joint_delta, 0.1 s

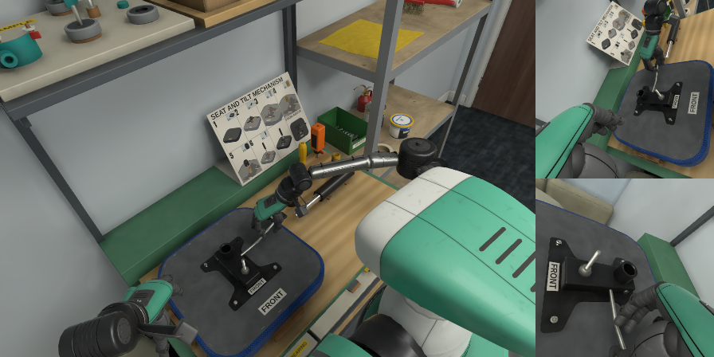R joints 87 44 -85 105 80 -55 7, 504 -44 174, 0 -1 -100, 58 81 -1, 22, tips 15 28 125, 24 65 126, 6 65 126, -10 40 66, -21 39 59. L joints 95 96 -50 116 121 -89 -16, 343 338 418, 1 0 -100, -70 71 -1, 96, tips 15 12 123, 21 -106 124, 4 -106 125, -13 -107 122, -28 -104 102. Torso joints 271. Base. Camera -8 368 1027, 55 -46 -69, -69 -72 -8

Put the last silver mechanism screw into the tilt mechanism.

R472604506574513513463500t500500500m499500500r500501499l499500500 L500500500500499500500500 B500500500
